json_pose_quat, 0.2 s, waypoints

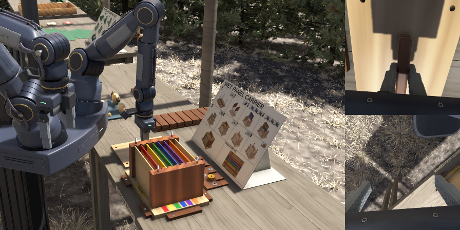R 269 -372 1141, 0 0 -100, 0 100 0, 110. L 298 209 822, 0 0 -100, -65 76 0, 18. Base. Camera 800 -1221 1629, -24 88 -41, 96 27 2
{"right": {"position": [0.269, -0.372, 1.141], "rotation": [0.001, 0.000, -1.000, 0.000], "gripper": 0.110}, "left": {"position": [0.298, 0.209, 0.822], "rotation": [0.000, -0.347, 0.938, 0.000], "gripper": 0.018}, "base": [0.000, 0.000, 0.000]}

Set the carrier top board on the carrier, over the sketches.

{"left": {"position": [0.298, 0.208, 0.823], "gripper": 0.000}}
